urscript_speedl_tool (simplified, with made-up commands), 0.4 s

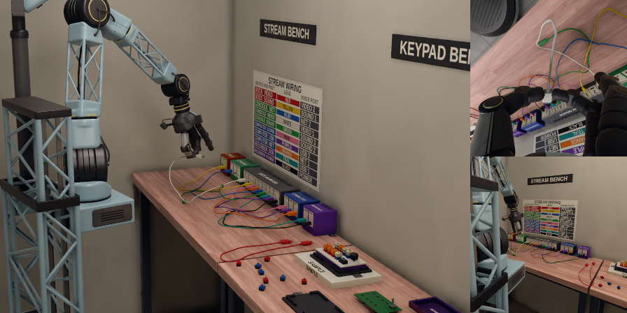R -147 627 2713, 26 97 3, 28 -10 95, 12, tips 0 -19 158, 30 94 176, 0 16 160, -30 99 175. Base. Camera 818, 0 23 97, 100 -1 0

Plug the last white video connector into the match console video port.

speedl(in_tool([0.140, 0.194, -0.038, -0.05, 0.02, -0.19]), a=5)
rq_move(255)
set_thumb([0.000, 0.000, 0.000])
set_index([0.000, 0.000, 0.000])
set_middle([0.000, 0.000, 0.000])
set_ring([0.000, 0.000, 0.000])
set_base([0.000, 0.000, 0.000])
